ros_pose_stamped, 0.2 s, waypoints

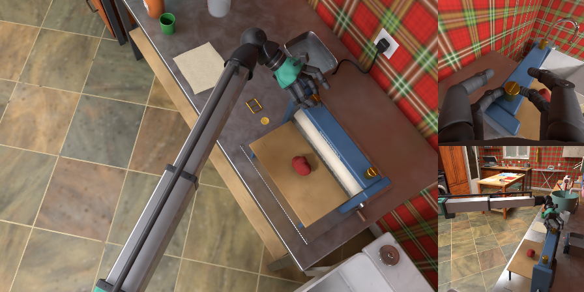R 418 -975 280, -81 -41 -42, -52 84 19, 57, tips 18 -37 147, 18 36 147, -18 20 144, -18 -19 144. Camera 127 -460 1279, 29 -18 -94, -53 -85 0
pose: {position: {x: 0.4177, y: -0.9755, z: 0.2803}, orientation: {x: 0.279, y: -0.796, z: 0.068, w: 0.533}}
gripper: {position: 0.0571}
thumb: {thumb_x: 0.0181, thumb_y: -0.0366, thumb_z: 0.1467}
index: {index_x: 0.0184, index_y: 0.0365, index_z: 0.1466}
middle: {middle_x: -0.0184, middle_y: 0.0196, middle_z: 0.1436}
ring: {ring_x: -0.0184, ring_y: -0.0195, ring_z: 0.1438}

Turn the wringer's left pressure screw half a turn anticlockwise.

pose: {position: {x: 0.4174, y: -0.9759, z: 0.2806}, orientation: {x: 0.279, y: -0.796, z: 0.068, w: 0.532}}
gripper: {position: 0.0572}
index: {index_x: 0.0184, index_y: 0.0361, index_z: 0.1466}
middle: {middle_x: -0.0184, middle_y: 0.0057, middle_z: 0.1379}
ring: {ring_x: -0.0184, ring_y: -0.0056, ring_z: 0.1382}
